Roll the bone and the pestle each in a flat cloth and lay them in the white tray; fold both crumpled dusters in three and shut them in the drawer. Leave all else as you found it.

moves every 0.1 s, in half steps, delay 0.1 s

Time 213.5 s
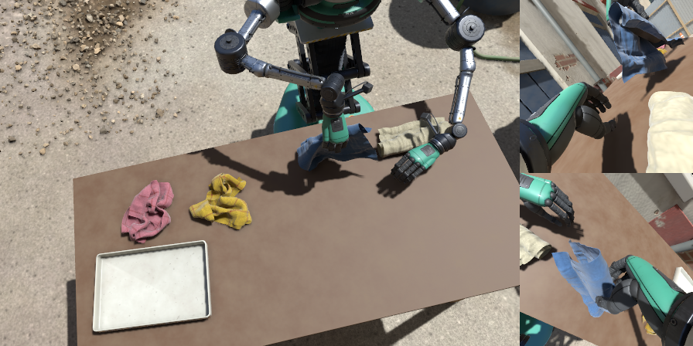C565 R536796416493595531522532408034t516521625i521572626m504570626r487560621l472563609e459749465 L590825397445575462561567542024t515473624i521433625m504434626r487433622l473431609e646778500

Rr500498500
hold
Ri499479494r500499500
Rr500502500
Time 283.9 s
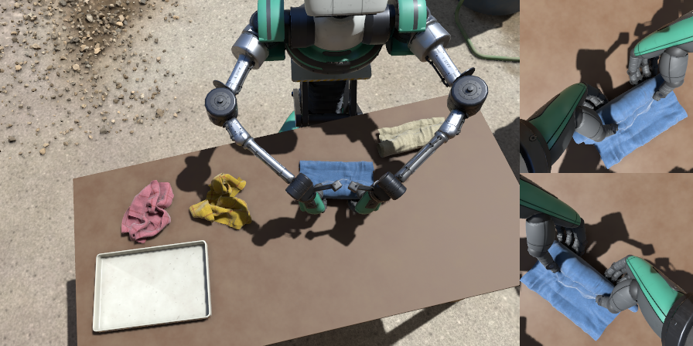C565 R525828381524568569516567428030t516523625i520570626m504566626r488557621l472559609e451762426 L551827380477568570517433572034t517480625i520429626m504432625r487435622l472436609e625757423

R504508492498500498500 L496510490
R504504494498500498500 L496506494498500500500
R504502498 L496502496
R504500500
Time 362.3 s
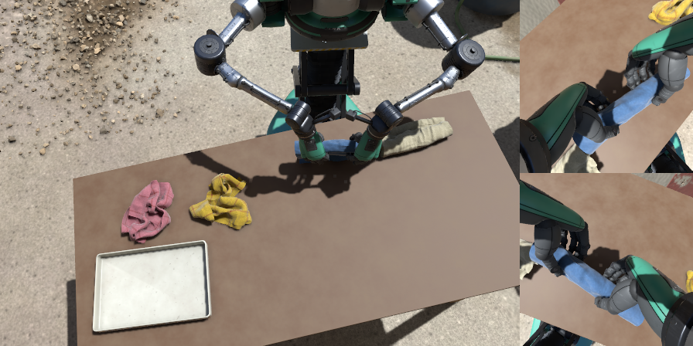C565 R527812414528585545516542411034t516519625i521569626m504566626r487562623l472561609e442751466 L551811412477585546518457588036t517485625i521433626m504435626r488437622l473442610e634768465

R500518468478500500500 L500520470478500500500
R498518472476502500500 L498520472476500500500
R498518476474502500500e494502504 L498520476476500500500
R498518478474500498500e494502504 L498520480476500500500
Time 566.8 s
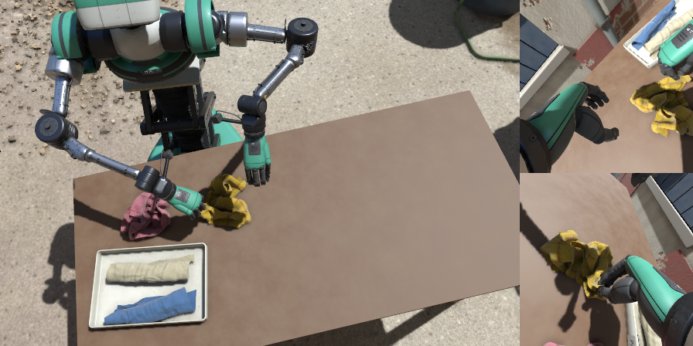C565 R422823370499600500596501471000t517539625i525552626m509550627r487547622l473549609e324767414 L474788386500600500498500600056t515489624i521417625m504418625r487417621l474419611e512756484

R455498484500502500500 Ll499496498 B495518505
R455500486500502500500 Ll499497498 B495518505
R455498486500502500500 Ll499497498 B496518505
R455500486 Ll499497498 B496518504
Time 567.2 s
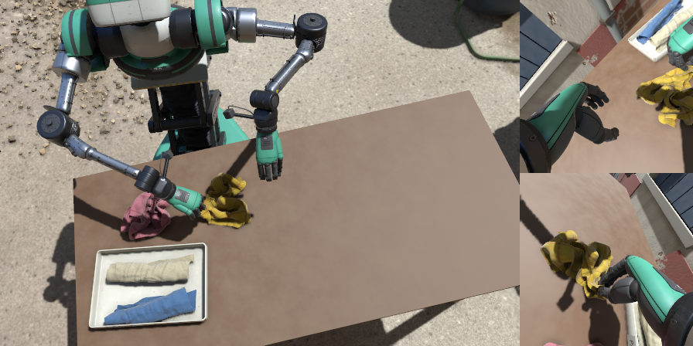C565 R422823370500600500596500471000t517539625i525552626m509550627r487547622l473549609e326767416 L482788390500600500496500600056t515489624i521417625m504418625r487417621l474419611e520756488

R455500486500502500500 Ll499496498 B496518505
R457500488 Ll499496498 B495518505
R457498487500502500500 Ll499496498 B495517505
R457498487e473492505 Ll499497498 B495517505
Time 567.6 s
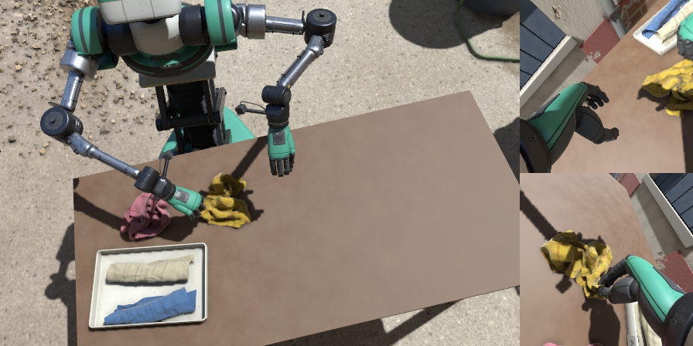C565 R422823370500600500596500471000t517539625i525552626m509550627r487547622l473549609e327767419 L491788394500600500495500600056t515489624i521417625m504418625r487417621l473419611e527756492

R457500487500504500500 Ll499497498 B496517505
R459500485 Ll499497498 B496517504
R461500487 Ll499496498 B496516504
R463500487 Ll499496498 B496515504
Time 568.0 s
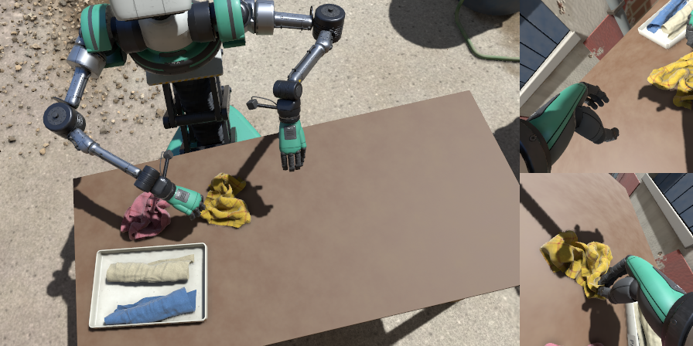C565 R422823370500600500596500471000t517539625i525552626m509550627r487547622l473549609e329766422 L499788397500600500494500600056t515489624i521417625m504418625r487417621l473419611e534756496

R463500489502502500500 Ll499496498 B496514504
R465500490 Ll499496498 B497514504
R467498490500502500500 Ll499497498 B497513504
R471500490 Ll499497498 B497513504
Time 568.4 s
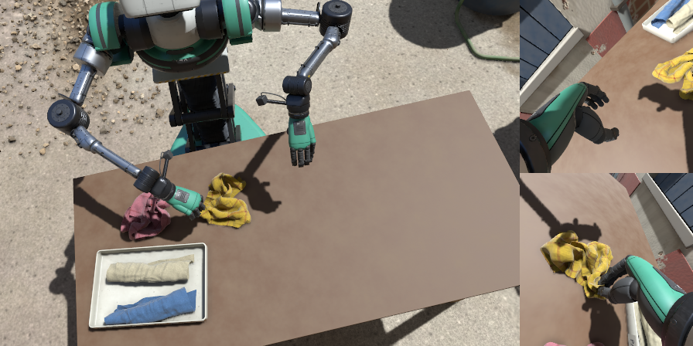C565 R422823370500600500596500471000t517539625i525552626m509550627r487547622l473549609e332767425 L506788401501600500492500600056t515489624i521417625m504418625r487417621l473418611e539756500

R471500490 Ll499497498 B497512503
R473498492500502500500 Ll499496498 B497511503
R475498492 Ll499496498 B497509502
R479500493 Ll499496498 B498508502
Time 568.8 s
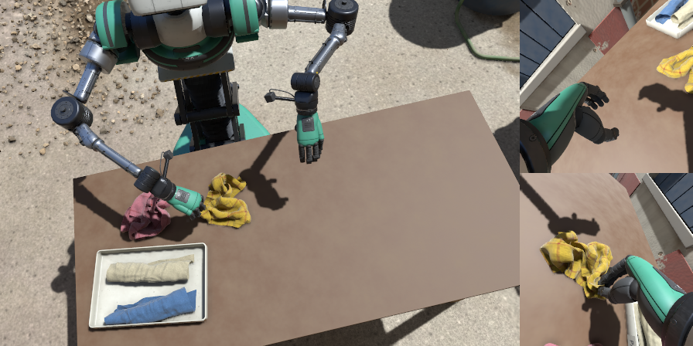C565 R422823370500600500596500471000t517539625i525552626m509550627r487547622l473549609e334767428 L512788403500600500492500600056t515489624i521417625m504418625r487417621l473419611e544756503

R479500493 Ll499496498 B498508502
R485500494 Ll499497498 B499507502
R488500496 Ll499497498 B498506502
R490498499 Ll499497498 B499504501
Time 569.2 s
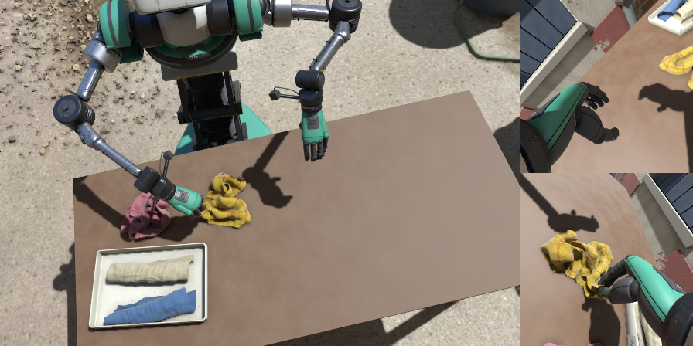C565 R422823370500600500596500471000t517539625i525552626m509550627r487547622l473549609e335767429 L515788405500600500491500600056t515489624i521417625m504418625r487417621l473419611e547756505

R490500499500502500500 Ll499496498 B499503501
Ll499496498
R496500497 Ll499496498
Ll499497498
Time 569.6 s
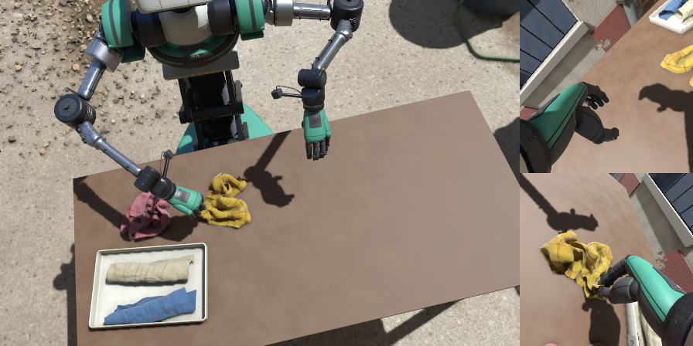C565 R422823370500600500596500471000t517539625i525552626m509550627r487547622l473549609e336767430 L516788406500600500491500600056t515489624i521417625m504418625r487417621l473419611e549756506

Ll499497498
Ll499497498
Ll499496498
Ll499496498
Ll499496498
Ll499496498
Ll499497498
Ll499497498
Ll499497498
R500496500 Ll499496498
R502486502498502498500 L498500502498502502500l499496498
R505470505497504495500 L494500501494506501500l499496498
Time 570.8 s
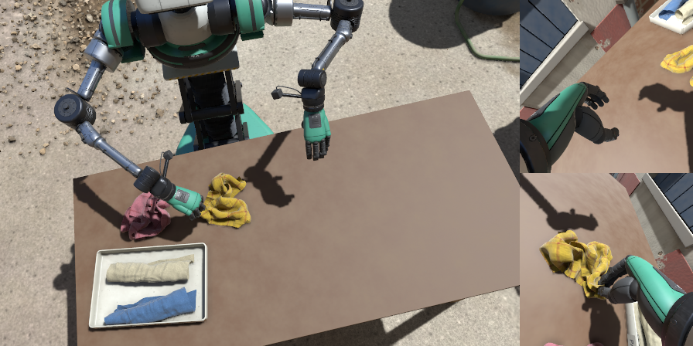C565 R422823370500600500596500471000t517539625i525552626m509550627r487547622l473549609e336767430 L516788406500600500491500600056t515489624i521417625m504418625r487417621l473419611e549756506

R507450507495506493500 L490498502490510502500l499496498
R511432510495506491500 L487498506485514504500l499497498
R512416512494508489500 L483500506481516507500l499497498
R514410514492508487500 L483500506479518507500l499497498
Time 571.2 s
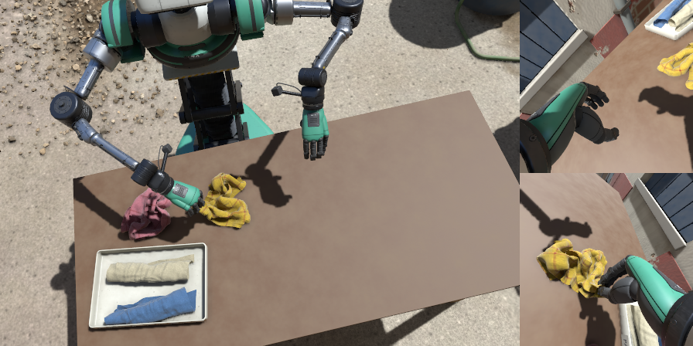C565 R424814371504600497594495467000t517539625i525552626m509550627r487547622l473549609e333765431 L514788406499600494497506600056t515489624i521417625m504418625r487417621l473418611e549754510

R514406512492510485500e479468507 L481500505479518507500l499496498
R514406512492510487500 L481500505479518507500l499496498
R514404512492510487500 L481500503479518507500l499496498
R514406514490510484500 L483500504479518507500l499497498
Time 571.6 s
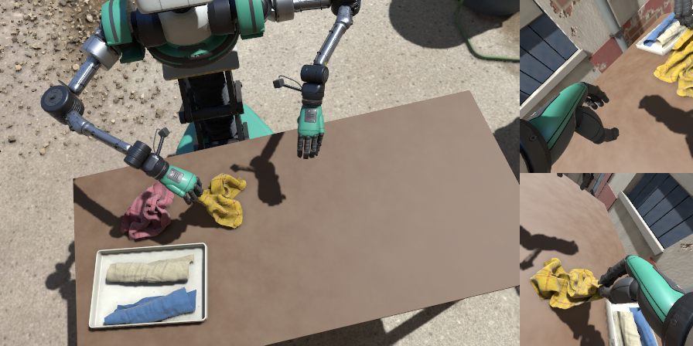C565 R427795373514599491591484462000t517539625i525552626m509550627r487547622l473549609e329759432 L510788406493598480509521597056t515489624i521417625m504418625r487417621l473419611e549750518

R510406512491512482500 L483500506479518507500l499497498
R508406511489512482500 L483502506481518505500l499497498
R509406509489514482500e484472510 L483500504481518505500l499496498
R509406509489514480500e484472510 L483502504481518507500l499496498
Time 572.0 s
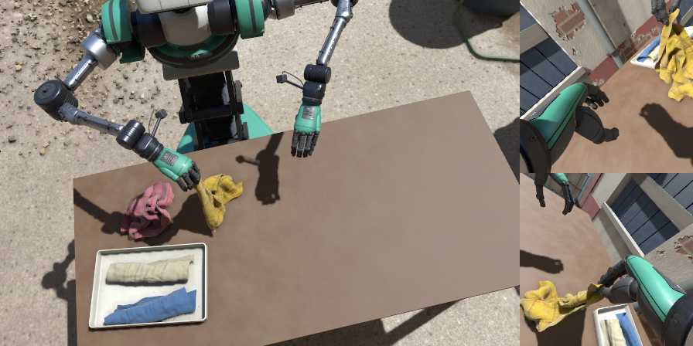C565 R430776375523596482585471456000t517539625i525552626m509550627r487547622l473549609e326755434 L506788406485593467520535591056t515489624i521417625m504418625r487417621l473419611e548746523

R508406511489514480500e489474508 L483502504481516507500l499496498
R508408511487514480500e491480507 L483502504481516505500l499496498
R509404509487514480500e497478504 L483500504481518505500l500497498
R509408509489514480500e500478502 L485502504481518505500l500497498
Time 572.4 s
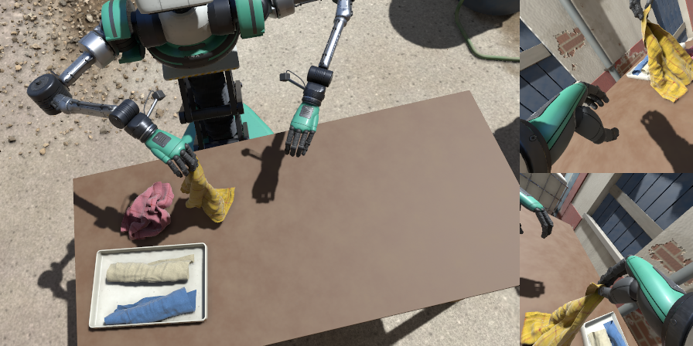C565 R432757377534590471576456451000t517539625i525552626m509550627r487547622l473549609e323749436 L503788407477587457529548583056t515489624i521417625m504418625r487417621l473418611e547745526

R508404511487514480500 L486500502479516505500l499497498
R508408511487514480500 L484502502479516505500l499496498
R508406511487514480500 L484502502481518505500l499496498
R507416509489512482500 L486502502483518506500l499496498
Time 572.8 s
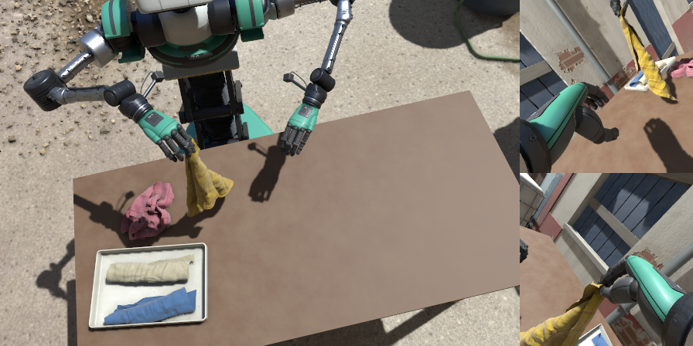C565 R434737379543581460563442449000t517539625i525552626m509550627r487547622l473549609e324745436 L499788407469580449536560572056t515489624i521417625m504418625r487417621l473419611e547750527

R507428507490510484500 L491502503485514504500l499496498
R505444505492508487500 L490500502487510504500l499497498
R503456505496508489500 L490500500490508502500l499497498
R501468504497506493500e504486501 L490500500493508503500l499497498
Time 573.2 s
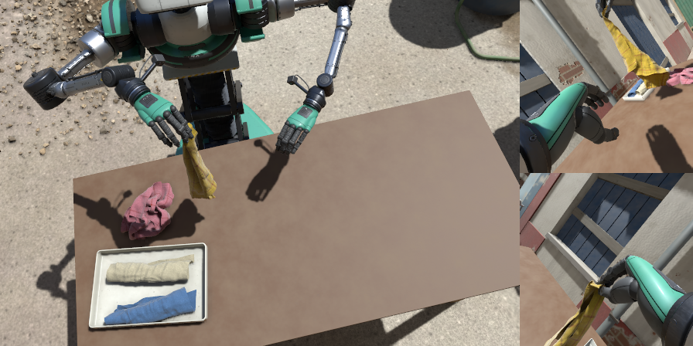C565 R435722380548573452553432449000t517539625i525552626m509550627r487547622l473549609e326742435 L497788407461573444540568561056t515489624i521417625m504418625r487417621l474418611e547757527

R502482502 L494500501496504501500l499496498
R500494500498500500500 Ll499496498
R500500500 Ll499496498
L500500500l499497498
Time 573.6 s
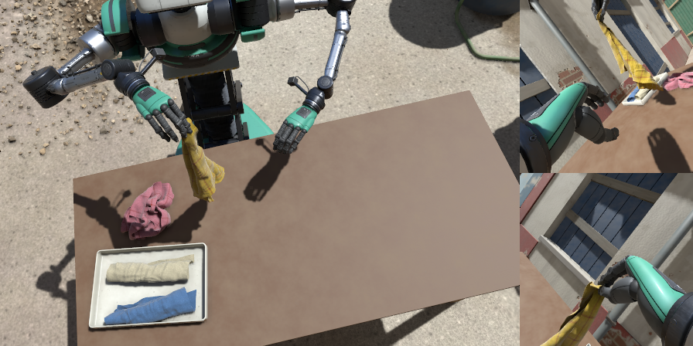C565 R436718380549571449549430449000t517539625i525552626m509550627r487547622l473549609e326740435 L495788407458570443541571557056t515489624i521417625m504418625r487417621l473419611e547760527

Ll499497498
Ll499497498
Ll499496498 E500488
Ll499496498 E500464
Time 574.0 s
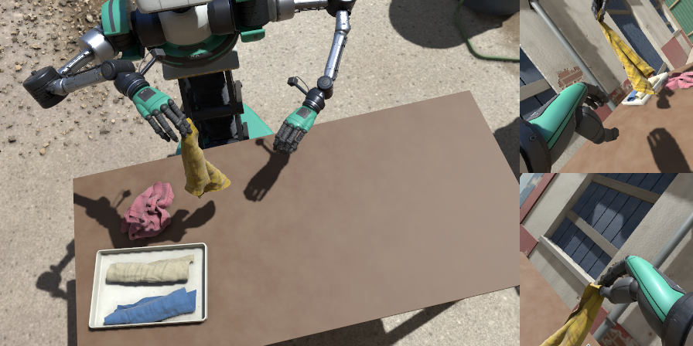C565 R436718380549571449549430449000t517539625i525552626m509550627r487547622l473549609e326740435 L495788407458570443541571557056t515489624i521417625m504418625r487417621l473419611e547761527

Ll499496498 E500439
Ll499496498 E500427
Ll499497498 E500439
Ll499497498
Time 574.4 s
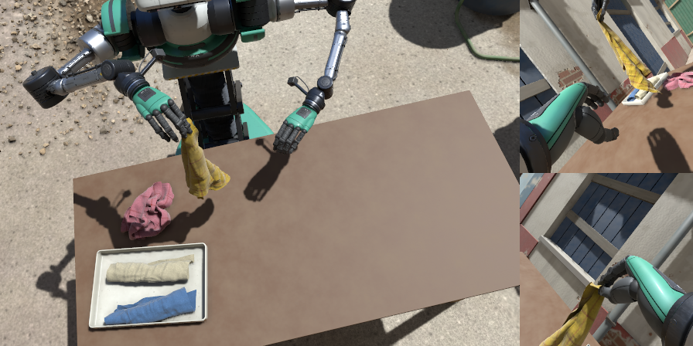C565 R436718380549571449549430449000t517539625i525552626m509550627r487547622l473549609e326740435 L495788407458570443541571557056t515489624i521417625m504418625r487417621l473418611e547761527

Ll499497498
Ll499496498
Ll499496498
Ll499496498
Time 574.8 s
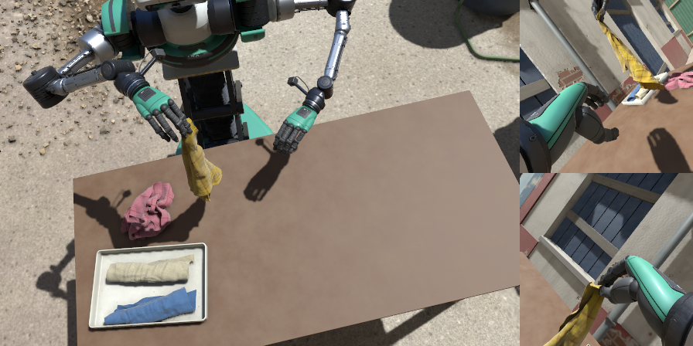C565 R436718380549571449549430449000t517539625i525552626m509550627r487547622l473549609e326740435 L495788407458570443541571557056t515489624i521417625m504418625r487417621l473419611e547760527

Ll499496498
Ll499497498
Ll499497498
Ll499497498
